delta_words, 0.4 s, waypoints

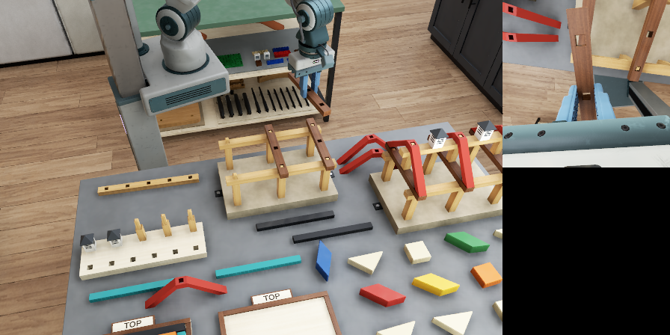R 132 707 952, 0 100 -1, -91 0 -40, 21. Base. Camera 1816, -3 73 69, 100 4 0

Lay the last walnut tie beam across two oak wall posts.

R left 1 near 2 tipaway 0 close 21 B431505420
